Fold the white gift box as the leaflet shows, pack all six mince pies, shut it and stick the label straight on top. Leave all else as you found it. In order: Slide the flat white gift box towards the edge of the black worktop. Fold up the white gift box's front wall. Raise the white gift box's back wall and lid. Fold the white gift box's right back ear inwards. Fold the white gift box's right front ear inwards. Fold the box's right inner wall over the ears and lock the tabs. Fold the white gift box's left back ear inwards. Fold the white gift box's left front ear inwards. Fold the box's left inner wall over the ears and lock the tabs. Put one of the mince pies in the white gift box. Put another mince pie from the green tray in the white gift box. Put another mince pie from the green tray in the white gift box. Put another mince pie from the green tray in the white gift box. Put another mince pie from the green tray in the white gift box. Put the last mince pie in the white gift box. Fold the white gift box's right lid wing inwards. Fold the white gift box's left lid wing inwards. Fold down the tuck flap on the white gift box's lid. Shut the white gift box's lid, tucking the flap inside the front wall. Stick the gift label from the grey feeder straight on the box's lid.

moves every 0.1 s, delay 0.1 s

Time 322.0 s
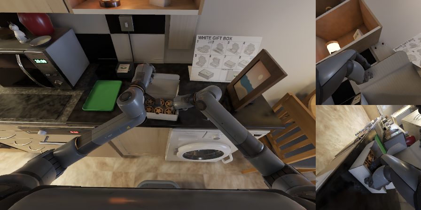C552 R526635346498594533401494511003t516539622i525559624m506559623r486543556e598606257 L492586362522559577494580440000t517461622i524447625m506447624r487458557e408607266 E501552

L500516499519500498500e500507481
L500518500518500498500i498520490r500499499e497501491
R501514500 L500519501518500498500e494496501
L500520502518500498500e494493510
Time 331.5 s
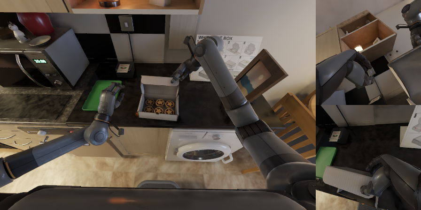C552 R518599366435565461509558581050t517513623i527579624m506580624r487540567e581593290 L453598348527530591497595469023t517473623i525433625m506433625r487459566e378580243 E501552

hold
Rt499505500 L500500501
hold
hold
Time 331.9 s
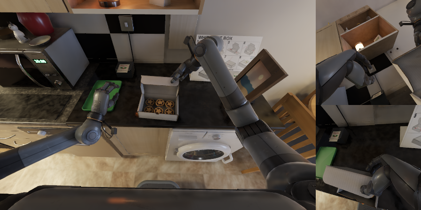C552 R518599366435565461509558581049t517514623i527579624m506580624r487540567e581593290 L449598348527533590497594466023t517473623i525433625m506433625r487459566e375573241 E501552

R498502494507498496500t500502500
R496503488513496492500t500507500i500497500m500497500r500500499
R495504485516495490500r500500498
R494505485516495489500r500500497
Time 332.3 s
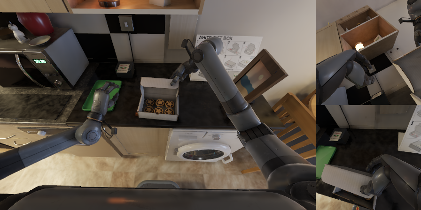C552 R517599363442575467510546588048t517514624i526578624m506578624r487540566e583594287 L449598348527533590497594466023t517473623i525433625m506433625r487459566e375573241 E501552

R495506486515496489500t500506499
R495506488514497489500
R496506490512497490500
R497506492509498493500
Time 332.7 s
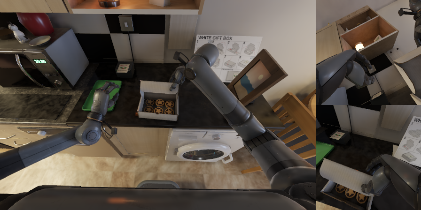C552 R516601358457588483510524597043t517518623i526577624m506577624r487540564e587597282 L449598348527533590497594466023t517473623i525433625m506433625r487459566e375573242 E501552

R498504496505499496500
Rt500503500
hold
hold
hold
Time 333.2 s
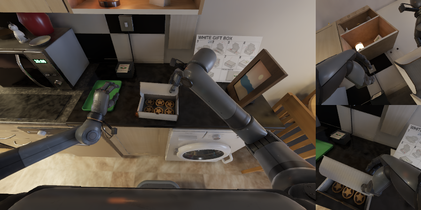C552 R515601356461591488510517598042t517518623i526577624m506577624r487540564e589597281 L449598348527533590497594466023t517473623i525433625m506433625r487459566e375573241 E501552

R498506495506500495500
R496509489512499489500r500501499
R496510486515499487500
R496510486515500487500
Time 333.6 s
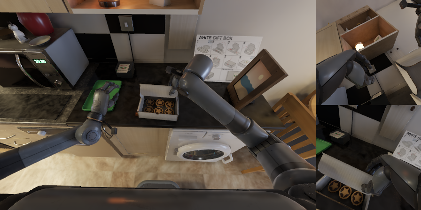C552 R515603354471596499510505599041t517519623i526577624m506577624r487541563e590597279 L449598348527533590497594466023t517473623i525433625m506433625r487459566e375573241 E501552

R496512487515501488500
R497514488515501488500t500505500i500496500m500497500
R497515487515501489500
R498514488515502490500
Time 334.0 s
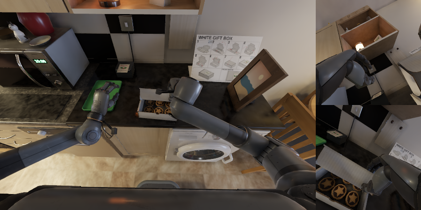C552 R514607349488597521510480597038t517521623i526575624m506576624r487541563e593599275 L449598348527533590497594466023t517473623i525433625m506433625r487459566e375573241 E501552

R499510492510501493500i500499500r500499501
R500505497504500497500
R500503500501500499500t500505499i500497499m500496499
hold
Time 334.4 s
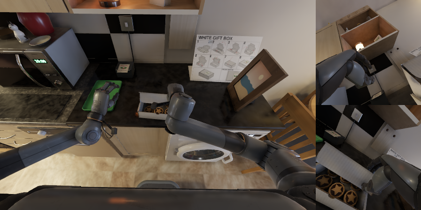C552 R514610346496594533509467594037t517521623i526575625m506575625r487540563e594600273 L449598348527533590497594466023t517473623i525433625m506433625r487459566e375573241 E501552

hold
hold
R500508495507501497500
R499515490515502494500e504503491
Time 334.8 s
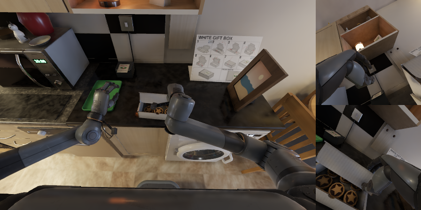C552 R514610346497594535509466593036t518522623i526574624m506575624r487540564e594600273 L449598348527533590497594466023t517473623i525433625m506433625r487459566e375573241 E501552

R499519488518502494500e505504489 L500500500
R500520489518502495500e503505488
R500521490519501496500e503505488
R500521491518500497500e502504489
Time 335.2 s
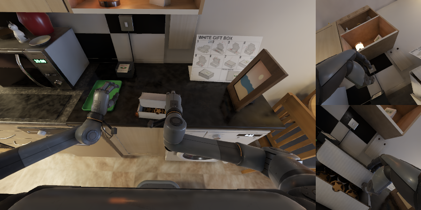C552 R513617341506581558508442581036t518522623i526574624m506574624r487540564e595602268 L449598348527533590497594466023t517473623i525433625m506433625r487459566e375573241 E501552

R501515494512500498500e501502493
R501507497
R501503499501500500500
hold
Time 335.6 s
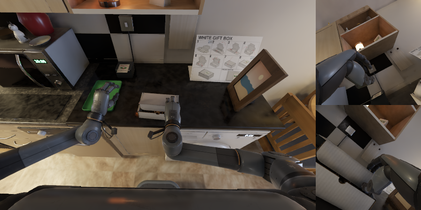C552 R513622339507572569507430571036t518522623i526574624m506574624r487540564e596603265 L449598348527533590497594466023t517473623i525433625m506433625r487459566e375573241 E501552

hold
hold
R500501498497500500500t499502500i500498500m500499500
R499502496493500501500t500499500i500500501m500499500
R499502495492500501500t500501500i500499500m500499500
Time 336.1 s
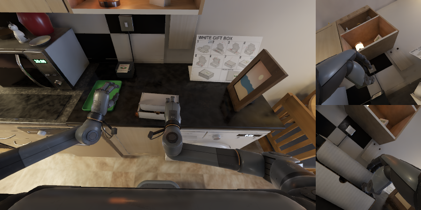C552 R513622339507573568507431572037t518522623i526575624m506575624r487540564e596603265 L449598348527533590497594466023t517473623i525433625m506433625r487459566e375573241 E501552

R499501495492500501500t500502500
R498502495492500501500i500498499
R498503495491500501500
R498506495488500501500
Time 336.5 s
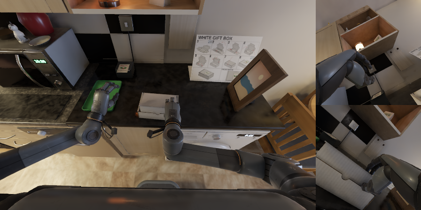C552 R512623337506581559508441580037t517522623i526575624m506576625r487540564e595604264 L449598348527533590497594466023t517473623i525433625m506433625r487459566e375573241 E501552

R497509495484500502500i500498500
R498511496486500501500i500499500m500497499e496502503
R499511497490500501500i500499500
R500507498i500499500m500497499
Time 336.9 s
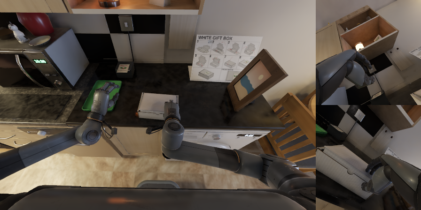C552 R511627334504591542509458590036t517522623i526574624m506576625r487540564e593605264 L449598348527533590497594466023t517473623i525433625m506433625r487459566e375573241 E501552

R500503499498500500500m500497499
hold
hold
Rm500498500
